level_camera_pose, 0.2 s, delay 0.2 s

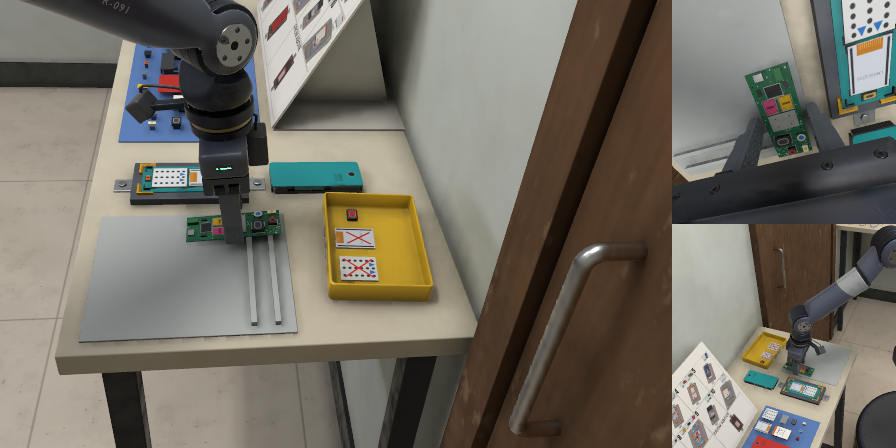R -74 513 631, 9 100 1, -13 0 99, 50. Base. Camera 531, 5 63 77, 100 -8 0
R481628408509600501487500599050 B500500500

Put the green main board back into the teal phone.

R481629408
